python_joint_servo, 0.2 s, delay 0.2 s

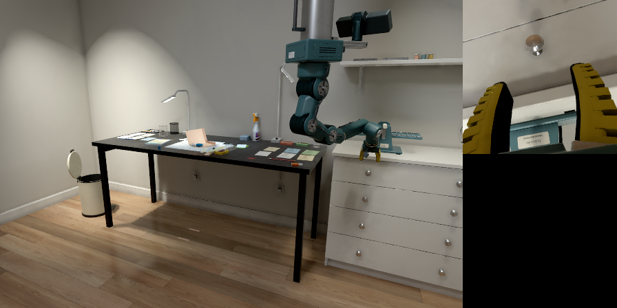R joints -17 -15 70 45 20 -68 -33, 498 173 796, 41 46 -79, -75 67 0, 65. Torso joints 315. Base. Camera -684 -1122 1219, 27 93 -24, 96 -28 0
arm.servo_j([-0.304, -0.263, 1.230, 0.783, 0.349, -1.181, -0.575])
arm.gripper.move(0.065)
torso.move(0.315)
base.move(0.000, 0.000, 0.000)

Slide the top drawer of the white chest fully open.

arm.servo_j([-0.304, -0.264, 1.235, 0.790, 0.347, -1.190, -0.571])
torso.move(0.284)
